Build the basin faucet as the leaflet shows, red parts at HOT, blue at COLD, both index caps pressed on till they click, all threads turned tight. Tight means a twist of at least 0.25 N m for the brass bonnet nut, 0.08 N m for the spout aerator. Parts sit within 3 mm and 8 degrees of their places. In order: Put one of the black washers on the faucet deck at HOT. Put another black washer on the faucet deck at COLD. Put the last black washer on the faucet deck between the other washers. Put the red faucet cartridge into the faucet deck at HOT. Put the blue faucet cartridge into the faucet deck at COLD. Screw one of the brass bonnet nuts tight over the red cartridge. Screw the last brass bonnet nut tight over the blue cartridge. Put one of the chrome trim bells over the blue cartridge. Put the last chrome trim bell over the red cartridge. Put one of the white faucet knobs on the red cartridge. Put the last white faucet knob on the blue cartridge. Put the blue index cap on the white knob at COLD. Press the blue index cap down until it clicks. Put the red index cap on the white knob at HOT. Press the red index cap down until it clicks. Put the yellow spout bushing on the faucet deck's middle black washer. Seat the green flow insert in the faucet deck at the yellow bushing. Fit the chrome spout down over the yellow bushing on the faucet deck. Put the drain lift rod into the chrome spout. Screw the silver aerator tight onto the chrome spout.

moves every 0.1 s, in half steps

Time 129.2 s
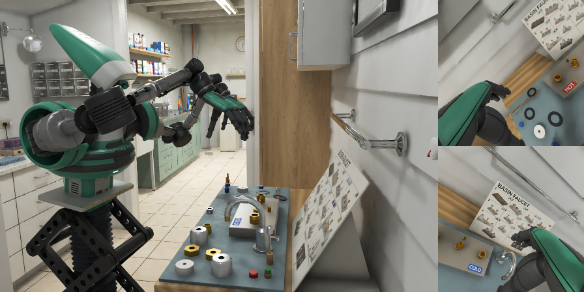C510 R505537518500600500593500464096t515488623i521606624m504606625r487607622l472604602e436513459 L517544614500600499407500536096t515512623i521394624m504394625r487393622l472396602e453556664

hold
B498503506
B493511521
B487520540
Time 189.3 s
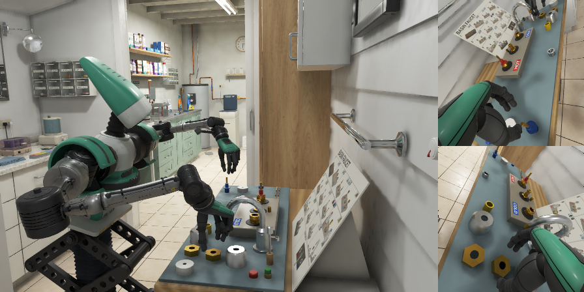C510 R493602474500600501557499582058t515510624i523583625m506584625r490540566l478539560e402567438 L506590619502600497451504587032t515477624i524430625m506430625r490459566l478461560e430556691

L491532518
L498514506
hold
hold
hold
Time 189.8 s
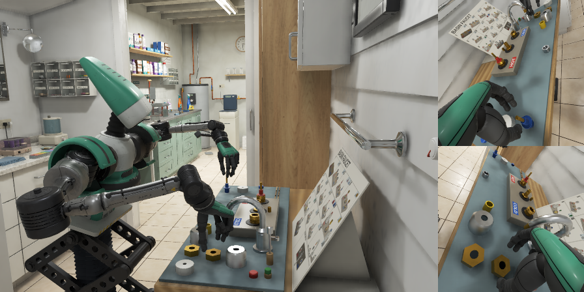C510 R494602474500600500557499582058t515510624i523583625m506584625r490540566l478539560e402567438 L506593620501600496453504588032t515477624i524430625m506430625r490459566l478461560e427555692

L497520501t500497500i500504500m500504500
L497538503499500497500
L497548503t500497500i500504500m501504500
L497544503t500497500i500504500m501504500
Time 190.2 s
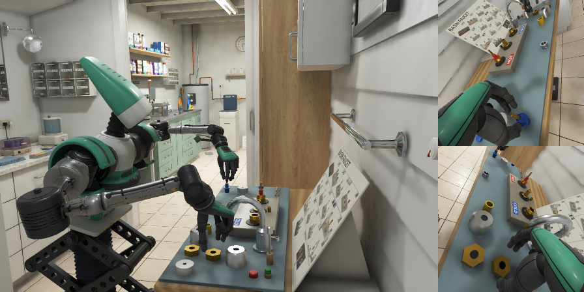C510 R494602474500600500557499582058t515510624i523583625m506584625r490540566l478539560e402567438 L506599620502600496453505588025t515474624i524434625m506434625r490459566l478461560e426555692

L497534501i500504500m500504500
L500522500t500497500i500505500m500504500
L500510500i500505500m500504500
Lt500497500i500505500m500504500
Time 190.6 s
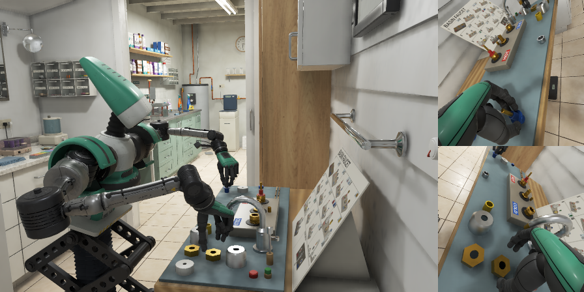C510 R494602474500600500557499582058t515510624i523583625m506584625r490540566l478539560e402567438 L505605620502600496453505588017t515471624i524439625m506439625r490459566l478461560e425555692

Lt500497500i500505500m500505500
Lt500497500i500505500m500505500
Lt500497500i500505500m500505500
Lt500501500i500505500m500505500
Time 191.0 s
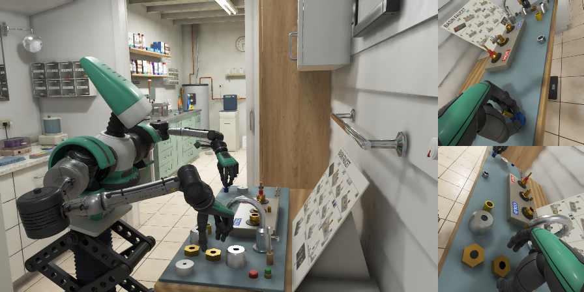C510 R494602474500600500557499582058t515510624i523583625m506584625r490540566l478539560e402567438 L505605620502600496453505588010t515469624i524445626m507444626r490459566l478461560e425555692

Lt500499500i499501500m500501500
L501496496t500494499i499502499m500502499r500500499l501500499
L504478478500496500500t501488497i499502498m499503498r500500497l501500497
L507460455500490500500t501488496i499504498m499504497
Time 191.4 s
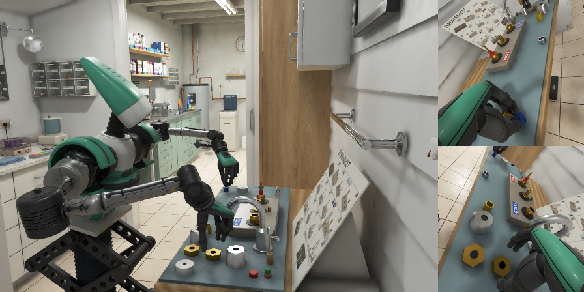C510 R494602474500600500557500582058t515510624i523583625m506584625r490540566l478539560e402567438 L506603619502600496452505588008t515468624i524446625m506445626r490459564l479461559e427555692

L513454423500486500500t501488497i499506498m499506497r500500497l501500497
L519460398500484500500r500500497l501499497
L521470383500484500500t500493499i499505499m500505499
L521474381500484500500t500493498r500500497l500500498e610526456
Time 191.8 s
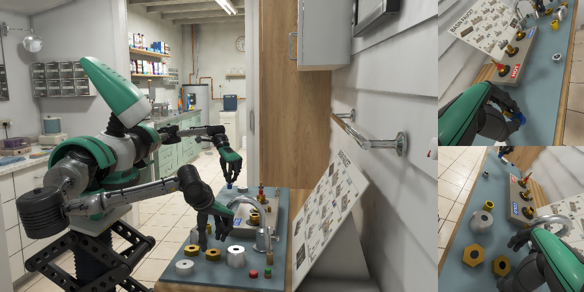C510 R493602474500600500557500582058t515510624i523583625m506584625r490540566l478539560e402567438 L509595601502600497443504582006t516467624i524446626m506445625r490459561l479460555e442560688

L521476383498484499500m500505498l500500498
L521478383499484497500t500491497i498505498r500499497l500500498
L519484383498486499500t500490497l500499498
L521484381500486500500t500488497i498506498m500506497r499499498
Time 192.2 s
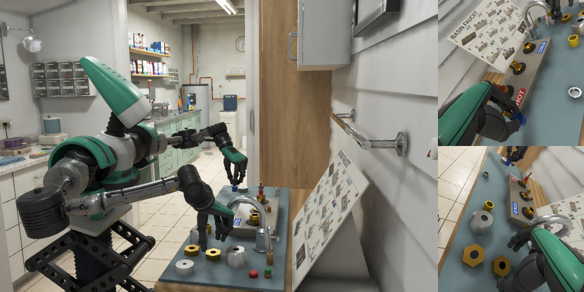C510 R493602474500600500557500582058t515510624i523583625m506584625r490540566l478539560e402566438 L513591577503600497435505576007t515467624i524446626m506445626r491459558l479460552e464564674

L521484381500486500500r499499499l500499499
L520486381500486500500r499499499l500499499e579494394
L520488381498486499500r500499499e566488393
L521488381498486499500
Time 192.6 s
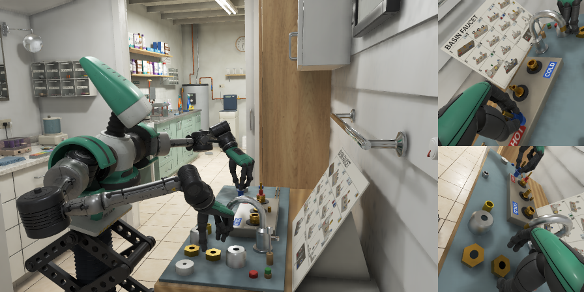C510 R494602474500600500557500582058t515510624i523583625m506584625r490540566l478539560e402566438 L517588553503600497428504569006t515467624i524446626m506445626r490458556l478459551e481563653

L521490381498486499500
L521492381500484500500
L521496381501484498500
L520500385499484497500e511482380
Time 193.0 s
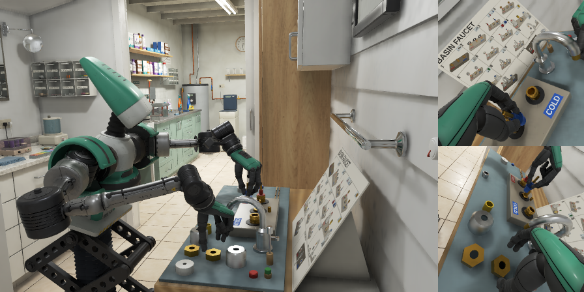C510 R494602474500600500557500582058t515510624i523583625m506584625r490540566l478539560e402567438 L522586529503600498421504561006t515467624i524446626m506445626r490458556l478459551e489561628

L517506403498484499500e502486397
L511512429498484499500e497492426
L508512464
L504506489
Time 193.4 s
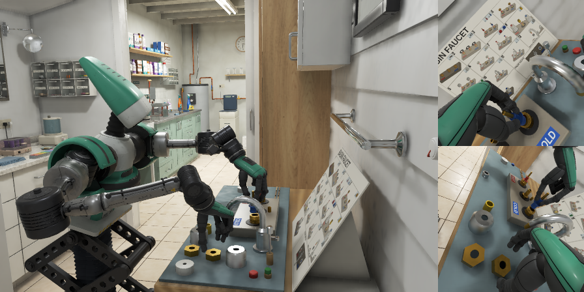C510 R493602474500600501557500582058t515510624i523583625m506584625r490540566l478539560e402567438 L524588513504600498415505553006t515467624i524446626m506445626r490458556l478459551e489559611

hold
hold
hold
hold
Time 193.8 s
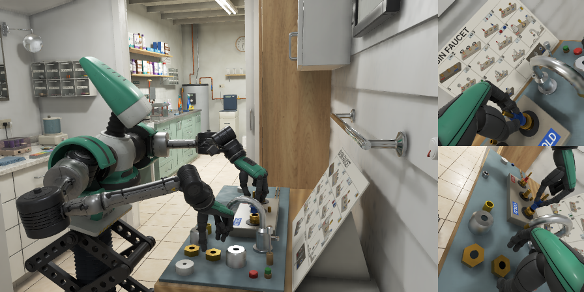C510 R494602474500600500557499582058t515510624i523583625m506584625r490540566l478539560e402566438 L524588513505600498415505553006t515467624i524446626m506445626r490458556l478459551e489559611

L503502499
L504506500
L503508499502500501500
L500508500
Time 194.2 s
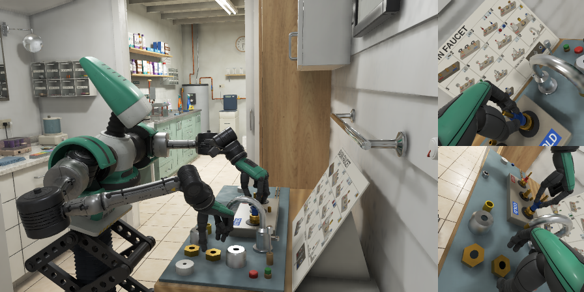C510 R494602474500600500557500582058t515510624i523583625m506584625r490540566l478539560e402567438 L525590513504600498415504553006t515467624i524446626m506445626r490458556l478459551e489559611

L500510500
L500510500
L500506500
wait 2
L500510500
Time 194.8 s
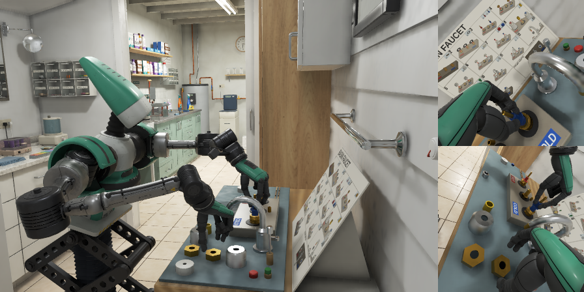C510 R493602474500600500557499582058t515510624i523583625m506584625r490540566l478539560e402566438 L525591513504600498415505553006t515467624i524446626m506445626r490458556l478459551e489560611

L500522500
L499532502
L499534502
L499532502
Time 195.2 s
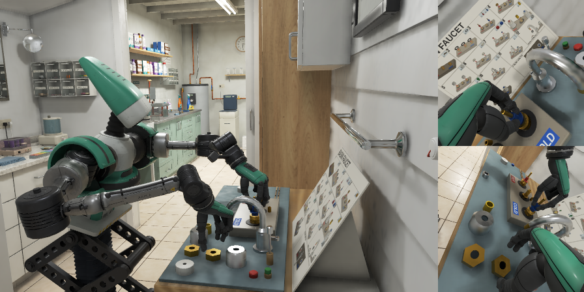C510 R493602474500600500557499582058t515510624i523583625m506584625r490540566l478539560e402566438 L525593513505600498416505553006t515467624i524447626m506446625r490458556l478459551e489562611

L500534500
L502532501
L502526501
L501524503
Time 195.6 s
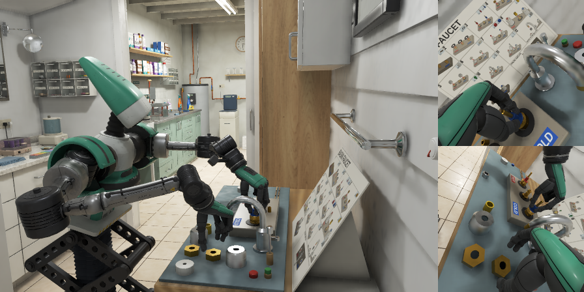C510 R493602474500600500557499582058t515510624i523583625m506584625r490540566l478539560e402566438 L525595513505600498416505553006t515467624i523447626m506446625r490458556l478459551e489563611

L501528503
L501530503
L501532503
hold
hold
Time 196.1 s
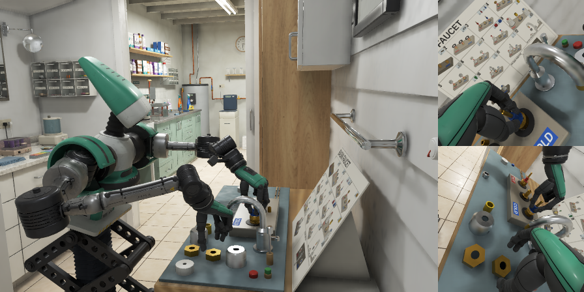C510 R493602474500600500557499582058t515510624i523583625m506584625r490540566l478539560e402566438 L525596513505600497416506553006t515467624i523447626m506446625r490458556l478459551e489563612

R505514498t500506500i500495500m500495500 L502520501t501494498i499503499m500503499
R506528496499500502500 L502510501t501500500i500500501m500501500
R506534496i500495500m500495500 L502506501t500501500i500499500m500499500
R503528499t500504500i500495500m500495500 L499504502t500501500i500498500m500498500
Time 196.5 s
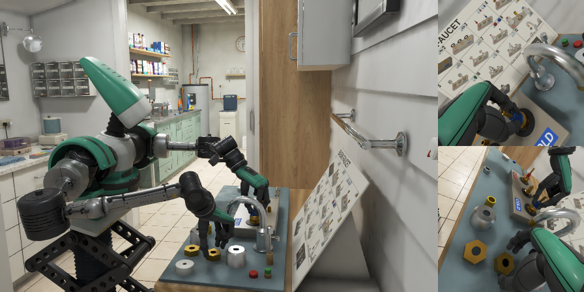C510 R494607474500600500557500582048t515516624i523578625m506578625r490540566l478539560e402568438 L525596513504600498415505553009t515469625i524446627m506445625r490458556l478459551e489563611

R499522502t500504500i500495500m500495500 L499500502t500502500i500498499m500497500
R497514501i500495500m500495500 L499494504t500503500i500493500m500497500
R500506500t500504500i500495500m500495500 L500472515t500508500i500489498m500489500r500500503l500500502
Rt500504500i500495500m500495500 L499448534t500512499i500482495m500485500r500501504l500501503
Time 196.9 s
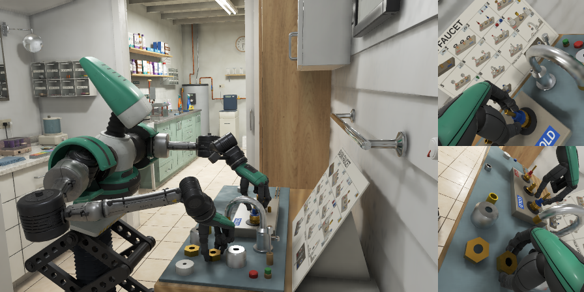C510 R494609474500600500557500582038t515520624i523572625m506572625r490540566l478539560e402568438 L525592515504600498415504553022t515475625i523439626m506437625r490458558l478459552e489562612

Rt500504500i500495500m500495500 L497442566499500502500t500515500i501472495m500482501r500503504l500502506
Rt500502500i500499500m500499500l500500499 L497452594t500516500i500476499m500482500r500501505e500482586
Rt500508499i500497499m500498499r500500498l500500498 L499466611t500514500i500485502m500485500l500500503
Rt501514497i499495498m500496498r500500497l501500497 L499472616502500501500t500508500i500496503r500500504l501500502
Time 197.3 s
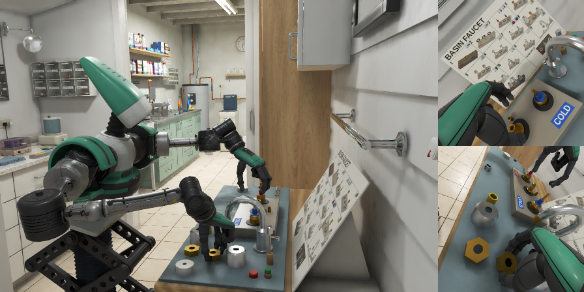C510 R494609474500600500557500582036t515520625i524571625m506571625r490540565l478539559e402568439 L525583533504600498415504553064t515493624i524412624m506416625r490459563l478460557e489559627

Rt501515497i499494499m500494498 L496480617t500502500r500500502l501500502
R500496500t501515497i499492499m500492498r500500497l501501497 L496484617501500503500r500500502
R500470500r500500497 L496490619e464502602
R500438500r500500497l501500498 L497494621503500503500r500500501l500500501
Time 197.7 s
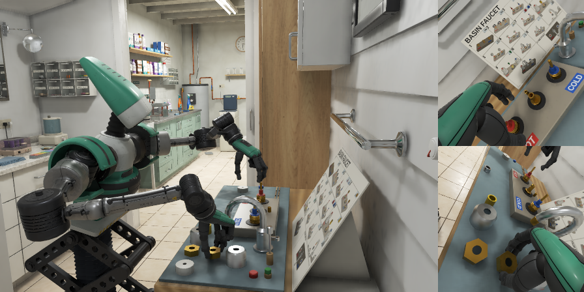C510 R494606474500600500557500582034t515521624i523571626m507571625r490540561l479540555e402568438 L524580557503600498415503553065t515493624i524413626m506414625r490459565l479461559e483560648

R500408500r500500497l500500498 L497496621
R501394503500502500500 L496500619
R502386505500504500500r500501497l500500498 L496504619
R506390511500508500500 L496508617
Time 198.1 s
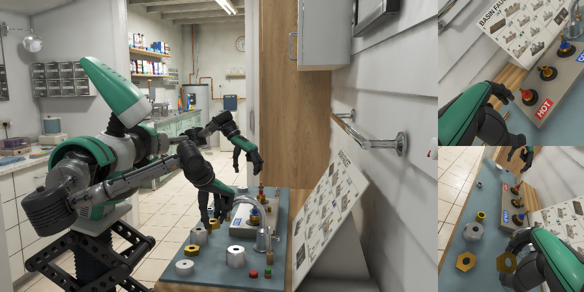C510 R494585475500600500559500581034t515521624i523570626m507571625r491541558l479540553e405565439 L524581581502600499415502553065t515493624i524413626m506414625r490460566l479461560e472561667

R518402535498514499500l500501498e546480510 L496514617501500503500e420496578
R529418561497520501500r499501498 L495520616
R538440582500524500500 L495526616
R545458593500526500500 L496536613502500501500
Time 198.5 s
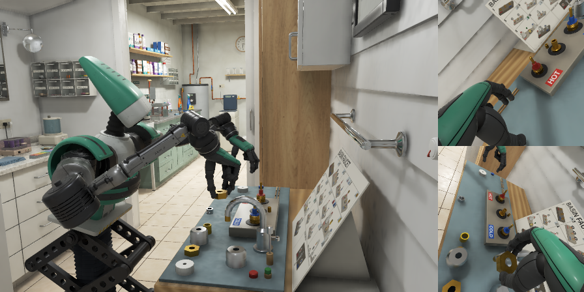C510 R500570487500600500570500572034t515521624i523570626m507571625r490542556l478541552e417562441 L523585604501600499415502553065t515493624i524413626m506414625r490460566l479461560e454561682

R547472598500524500500r500502499l500501499 L497550604504498501500
R548482601500524500500 L498562592
R547492603501524498500e571484539 L496566563501500503500
R547494603499524497500e567480542 L497560535
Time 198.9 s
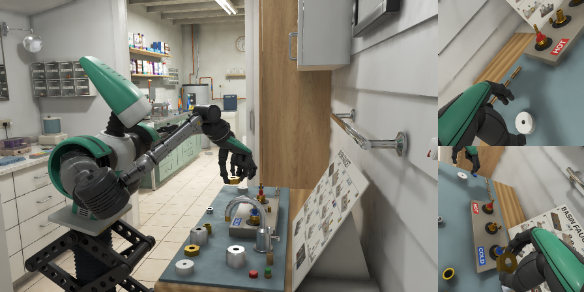C510 R510566508499600500581501559034t515521624i523570626m507571625r490543556l478542551e432560448 L522597620500600500415500553065t515493624i524413626m506414625r490460566l479461560e439559689

R547500603499522497500e569482549 L499538513
R548506601501522498500e568486555
R548510601501522498500e564486560 L500500500
R546512600501522498500
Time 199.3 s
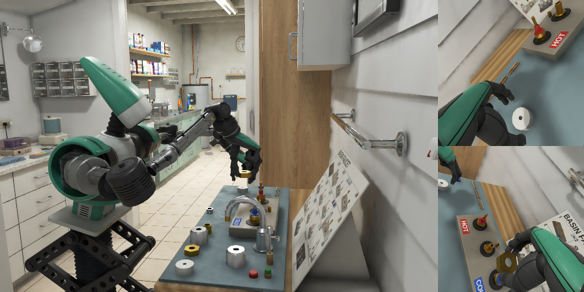C510 R520568528500600500589501546034t515521624i523570626m507571625r490543556l478542551e446556460 L522601621500600500415500553065t515493624i524413626m506414625r490460566l479461560e437559689

R545516602501522498500
R546522600500524500500
R547528598500524500500
R546532596499524497500
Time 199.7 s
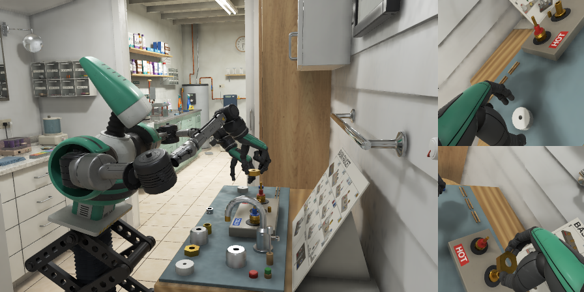C510 R530572548499600500595501531034t515521624i523570626m507571625r490543556l478542551e458554476 L522601621500600500415500553065t515493624i524413626m506414625r490460566l479461560e437559689

R543542592499526497500e537494586
R538552584501526498500e530500581
R525558555501520498500
R513558527501514498500
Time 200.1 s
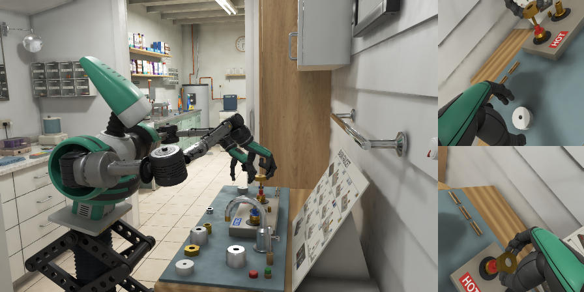C510 R537582563500600500599500516034t515521624i523570626m507571625r490543556l478542551e464554492 L522601622500600500415500553065t515493624i524413626m506414625r490460566l479461560e437559689

R505538504
hold
R498500499
Rt502515497
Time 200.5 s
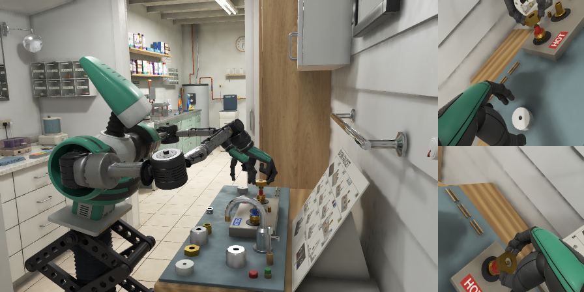C510 R537586563500600500599500514034t515521624i523570626m507571625r490543556l478542551e464556492 L522601621500600500415500553065t515493624i524413626m506414625r490460566l479461560e437559689

hold
R501504498502500501500
R499510497504500500500
R499520497506500500500
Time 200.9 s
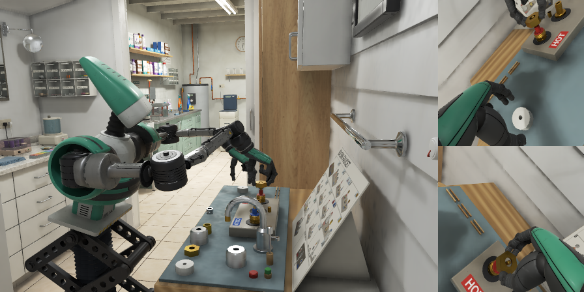C510 R537587563500600502599500514034t516521624i523570626m507570625r490543556l478542551e464557492 L522601621500600500415500553065t515493624i524413626m506414625r490460566l479461560e437559689

R499526497
R501528498
R500524500
R499520502
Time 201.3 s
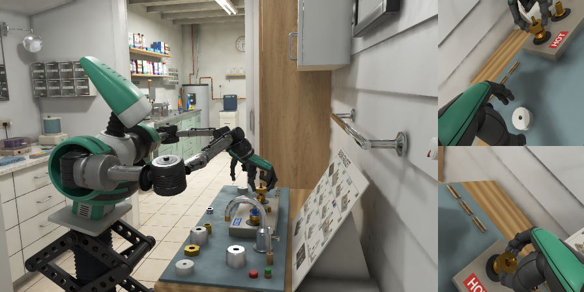C510 R537593563500600503599500514034t516521624i523570626m507570625r490543556l478542551e464561490 L522601621500600500415500553065t515493624i524413626m506414625r490460566l479461560e437559689

R498516499
R498514499
R498514499
R500512500
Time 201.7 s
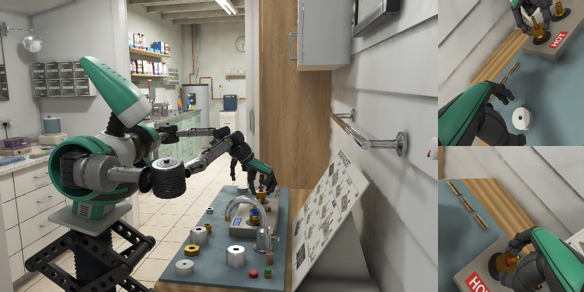C510 R537596563500600503599500514034t516521624i523571626m507570625r490543556l478542551e464562490 L522601621500600500415500553065t515493624i524413626m506414625r490460566l479461560e437559689

R500508500
R499506502
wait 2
Rt501511498i500494498m499495498
R499506502t500504500i500498500m500498500
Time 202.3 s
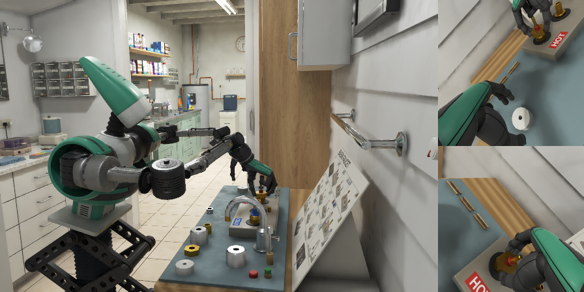C510 R537597563500600503599500514034t516521624i524571625m506571625r490543556l478542551e464563490 L522601621500600500415500553065t515493624i524413626m506414625r490460566l479461560e437559689

R499500502496500505500t500499500i500501500m500501500
R502496505492500510500t500499500i500501500
R517502522491498518500t500498500i500502500m500502500
R533512541494498521500t500498500i500502500m500502500e516480588
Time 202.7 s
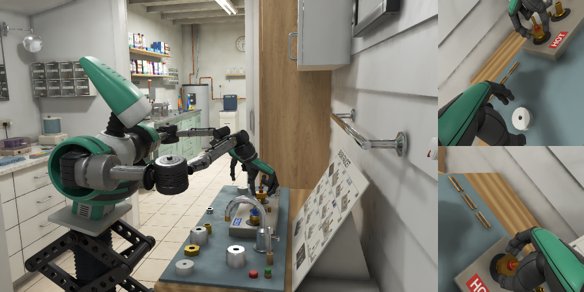C510 R539597566491600498599509515043t514514625i524573626m506572625r490543556l478542551e465561495 L522601621500600500415500553065t515493624i524413626m506414625r490460566l479461560e437559689

R539514542498498516500t501497500i500507500m500506500r500499501l500499501e513476587
R543508526500498506500t501500500i500507500m500507500r500499502e506474567
R545502501500496500500t500501499m500505500r500498506l501498505e501478541
R540498481t498503499i500502500r500499504l501499504e500480522
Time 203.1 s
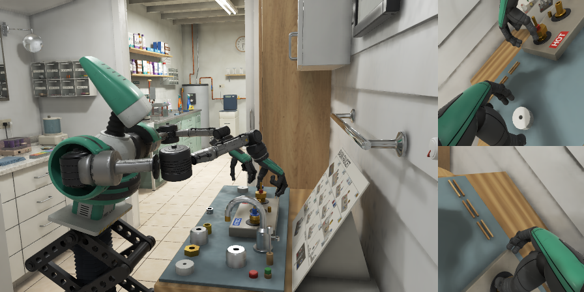C510 R547599570486599498598515516054t520510625i524580626m507579626r490541560l478540554e467556510 L522601622500600500415500553065t515493624i524413626m506414625r490460566l479461560e437559689

R529498464501498498500t496504499r500499506l501498504
R517498451500498500500r500499505l500499504
R498500445500496500500t489500500l500500504
R476502452t487494500
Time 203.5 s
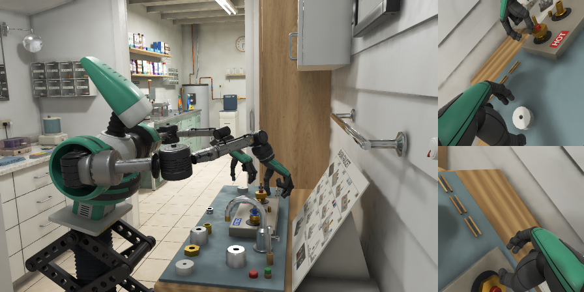C510 R550598562486599498597514518040t516525623i524580626m507579626r490540565l478539559e467555508 L523601622500600500415500553065t515493624i524413626m506414625r490460566l479461560e437559689

R460504471500496500500t489488501r500500501
R453502494500494500500t496486501
R456500519t500489501
R464498535500496500500t503492501
